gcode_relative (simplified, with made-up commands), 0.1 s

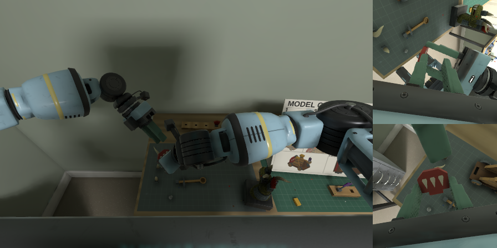R 383 61 161, 38 42 -83, 74 -68 0, 47. L 422 84 218, -35 -62 -70, -35 -60 72, 25. Base. Camera 88 -1 643, 68 0 -73, -1 -100 0

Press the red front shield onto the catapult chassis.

T1 G91 G1 X4.3 Y-4.5 Z5.3 A1.8 B-1.6 C3.4 S37.0
T2 G91 G1 X-0.3 Y-0.7 Z-0.6
